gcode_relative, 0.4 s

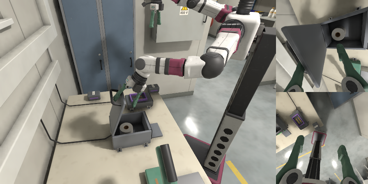R 526 41 491, 0 0 -100, 0 -100 0, 100. L 393 579 251, 36 36 -86, -61 -60 -51, 84. Camera 33 1034 700, 44 -70 -57, -84 -54 0

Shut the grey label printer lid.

T2 G91 G1 X-46.6 Y-46.2 Z-34.0 A-0.1 B0.0 C0.1 S95.8
